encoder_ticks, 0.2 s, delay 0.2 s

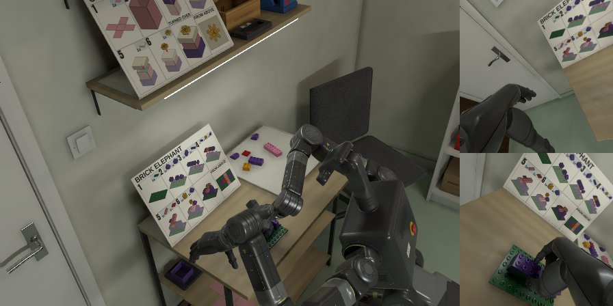R joints 144 -5 -93 98 86 -98 117, 478 109 827, 0 0 -100, 96 -29 0, 17, tips 16 24 124, 16 67 125, 7 45 63, -10 43 56, -22 42 50. L joints 147 69 -69 93 90 -108 24, 500 412 1015, 0 0 -100, -100 0 0, 96, tips 15 12 123, 21 -106 124, 4 -106 125, -13 -107 122, -28 -104 102. Torso joints 55. Base. Camera 77 1090 2001, 36 -71 -61, -91 -41 -7
3687,1994,993,3161,3032,930,3374,17,16,24,124,16,67,125,7,45,63,-10,43,56,-22,42,50,3724,2834,1258,3109,3068,823,2319,96,15,12,123,21,-106,124,4,-106,125,-13,-107,122,-28,-104,102,55,0,0,2048

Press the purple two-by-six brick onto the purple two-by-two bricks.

3697,2002,1008,3156,3040,923,3351,27,16,15,124,15,77,125,7,44,67,-10,41,60,-22,40,53,3724,2834,1258,3110,3069,823,2320,96,15,12,123,21,-106,124,4,-106,125,-13,-107,122,-28,-104,102,55,0,0,2048
